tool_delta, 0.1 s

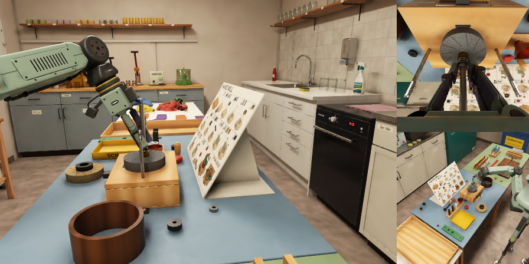R -151 195 689, 45 89 6, -13 -1 99, 21. Base. Camera 337, 0 25 97, 100 1 0

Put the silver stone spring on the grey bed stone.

R500500500500500500513 B500500500
